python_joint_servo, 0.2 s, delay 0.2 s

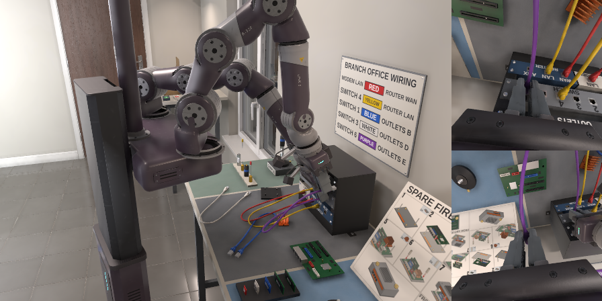R joints 37 19 22 133 -29 -19 7, 349 -361 262, 40 -10 -91, 25 97 0, 12. L joints -50 82 -11 72 139 -21 -108, 479 -231 133, 41 -11 -91, 26 97 0, 12. Torso joints 912. Base. Camera -321 -1008 735, 45 81 -38, 87 -50 -2
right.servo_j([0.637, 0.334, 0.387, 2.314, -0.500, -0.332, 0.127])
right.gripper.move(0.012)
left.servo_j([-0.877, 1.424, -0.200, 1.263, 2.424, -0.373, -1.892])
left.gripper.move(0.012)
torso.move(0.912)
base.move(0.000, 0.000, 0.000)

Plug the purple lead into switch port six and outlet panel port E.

right.gripper.move(0.000)
left.servo_j([-0.879, 1.414, -0.197, 1.275, 2.420, -0.372, -1.886])
left.gripper.move(0.027)
